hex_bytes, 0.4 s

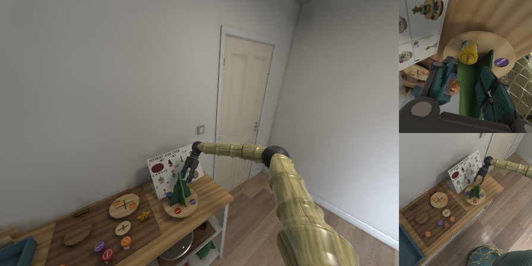R -98 658 716, -37 82 -43, 75 0 -66, 52. Camera 829, 0 40 92, 100 0 0

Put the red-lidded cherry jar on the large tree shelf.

7F48047CC800800800888
